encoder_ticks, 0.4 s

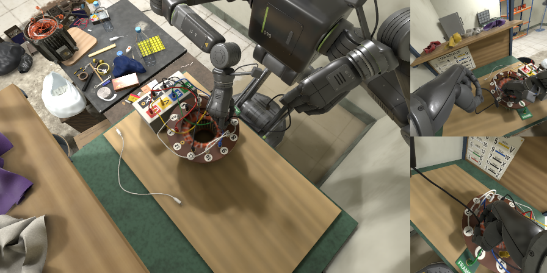R joints 105 17 -94 109 68 -62 87, 426 105 177, -14 28 -95, 94 33 -4, 5, tips 18 32 107, 18 61 107, 6 44 73, -10 40 64, -22 40 56. L joints 107 66 -48 121 93 -91 65, 386 221 415, 16 -37 -91, -98 -1 -17, 0, tips 18 -40 107, 19 -52 108, 7 -45 63, -10 -43 56, -22 -42 51. Torso joints 263. Base. Camera 687 294 832, -23 -29 -93, -74 67 -2
3243,2244,975,3286,2822,1347,3042,5,18,32,107,18,61,107,6,44,73,-10,40,64,-22,40,56,3264,2794,1502,3427,3107,1009,2783,0,18,-40,107,19,-52,108,7,-45,63,-10,-43,56,-22,-42,51,263,0,0,2048

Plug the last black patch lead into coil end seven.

3245,2244,977,3283,2827,1346,3038,8,18,31,107,18,63,108,6,44,73,-10,40,66,-21,40,58,3264,2793,1502,3427,3107,1009,2784,0,21,-58,94,23,-35,96,7,-45,63,-10,-43,56,-22,-42,51,262,0,0,2048
